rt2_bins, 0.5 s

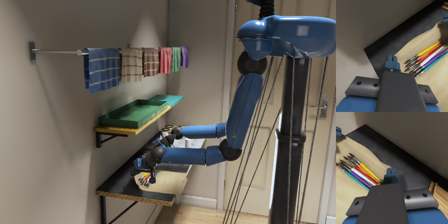R 606 -75 842, 70 34 -62, 62 -72 31, 2. L 610 130 841, 69 -37 -63, -65 -69 -31, 2. Base. Camera 106 1441 1468, 24 -95 -22, -97 -25 2

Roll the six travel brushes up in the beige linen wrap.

0 132 129 128 128 128 128 251 132 129 128 128 128 128 251 128 128 128
